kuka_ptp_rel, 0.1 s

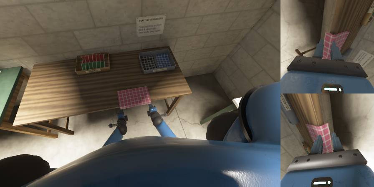R joints -14 -20 87 -29 -21 -53, 427 -170 27, 75 0 -66, -66 0 -75, 33. L joints -37 -15 83 -50 -37 -20, 424 83 27, 75 1 -66, 66 0 75, 26. Torso joints 845. Base. Camera 94 -13 932, 47 -9 -88, -19 -98 0

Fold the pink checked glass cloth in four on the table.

R: PTP_REL {A1 -1.16, A2 -0.69, A3 2.07, A4 -0.43, A5 -1.78, A6 0.80}
R: GRIP(37.0)
L: PTP_REL {A1 -0.06, A2 -0.76, A3 3.05, A4 2.71, A5 -1.98, A6 -2.48}
L: GRIP(31.1)
